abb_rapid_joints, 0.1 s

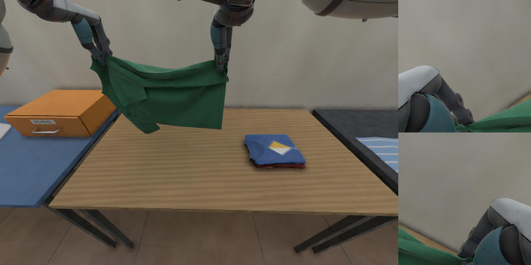R joints 151 33 -94 115 66 -83 84, 717 14 1217, 25 0 -97, 97 1 25, 0, tips 19 47 153, 28 64 155, 5 62 154. L joints 95 63 -25 115 60 -93 36, 717 397 1221, 25 1 -97, -97 -5 -25, 0, tips 19 -47 153, 33 -63 155, 5 -62 154. Torso joints 378. Base. Head 8 40. Camera 238 11 1337, 76 11 -64, 14 -99 0
T_ROB_R: MoveAbsJ [150.5,32.7,-94.1,115.1,65.8,-83.5,84.1], vmax, fine, tool0;
T_ROB_R: g_MoveTo 0.0;
T_ROB_R: Set_thumb [19.1,46.7,152.8];
T_ROB_R: Set_index [27.8,63.5,154.9];
T_ROB_R: Set_middle [5.4,62.2,154.0];
T_ROB_L: MoveAbsJ [95.4,62.8,-25.3,115.1,59.5,-92.8,35.9], vmax, fine, tool0;
T_ROB_L: g_MoveTo 0.0;
T_ROB_L: Set_thumb [19.1,-46.6,152.6];
T_ROB_L: Set_index [32.6,-62.8,154.7];
T_ROB_L: Set_middle [4.9,-62.4,154.2];
Set_torso [377.7];
Set_base [0.0,0.0,0.0];
Set_head [7.9,40.1];

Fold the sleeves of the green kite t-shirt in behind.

T_ROB_R: MoveAbsJ [150.5,32.7,-94.1,115.1,65.8,-83.4,84.1], vmax, fine, tool0;
T_ROB_R: Set_thumb [24.5,76.2,140.7];
T_ROB_R: Set_index [28.7,43.3,145.7];
T_ROB_R: Set_middle [6.6,52.5,149.1];
T_ROB_L: MoveAbsJ [95.4,62.7,-25.3,115.1,59.5,-92.9,35.8], vmax, fine, tool0;
T_ROB_L: Set_thumb [24.7,-75.1,141.3];
T_ROB_L: Set_index [28.3,-43.3,145.6];
T_ROB_L: Set_middle [6.6,-53.3,149.4];
Set_base [8.9,-29.0,2.1];
